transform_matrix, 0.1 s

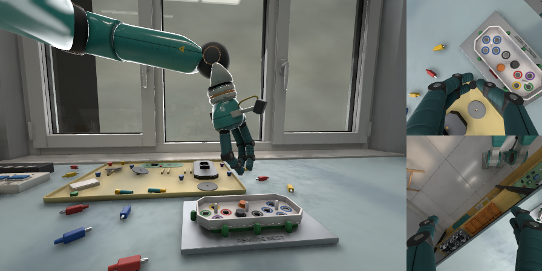R 347 -270 237, 0 0 -100, 0 100 0, 126, tips 0 -75 146, 12 74 147, -12 74 147. L 504 179 80, 16 -23 -96, -98 7 -18, 7, tips 0 12 145, 12 -10 146, -12 -14 146. Base. Head 34 6. Camera 163 52 183, 82 56 -10, 56 -83 0
right matrix: -1.000 0.000 0.002 0.347 0.000 1.000 0.000 -0.270 -0.002 0.000 -1.000 0.237; gripper: 0.126; thumb: 0.000 -0.075 0.146; index: 0.012 0.074 0.147; middle: -0.012 0.074 0.147
left matrix: -0.114 -0.980 0.162 0.504 -0.970 0.075 -0.233 0.179 0.216 -0.184 -0.959 0.080; gripper: 0.007; thumb: 0.000 0.012 0.145; index: 0.012 -0.010 0.146; middle: -0.012 -0.014 0.146
base: 0.000 0.000 0.000
head: 0.598 0.099

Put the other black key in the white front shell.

right matrix: -1.000 0.000 0.002 0.347 0.000 1.000 -0.001 -0.270 -0.002 -0.001 -1.000 0.237
left matrix: -0.320 -0.942 0.099 0.459 -0.920 0.285 -0.268 0.144 0.224 -0.177 -0.958 0.072; gripper: 0.000; thumb: 0.000 0.009 0.144; middle: -0.012 -0.010 0.145
